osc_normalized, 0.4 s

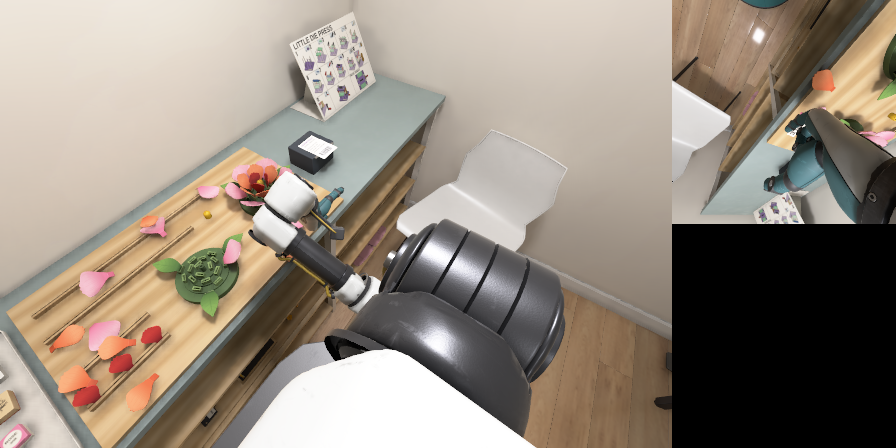R 327 -433 148, 6 -93 -37, 25 37 -89, 56, tips 15 -1 124, 15 95 125, 6 43 74, -10 40 66, -21 39 59. Base. Head -53 53. Camera 35 -64 691, 36 -48 -80, -80 -60 0

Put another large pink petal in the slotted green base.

[0.113, 0.035, -0.056, 0.148, -0.391, -0.529, -0.16, 0.000, 0.000, 0.000, 0.000, 0.000, 0.000, 0.000, 0.000, 0.000, 0.000, 0.000, 0.000, 0.000, 0.000, 0.000, 0.000, 0.000, 0.000, 0.000, 0.000]
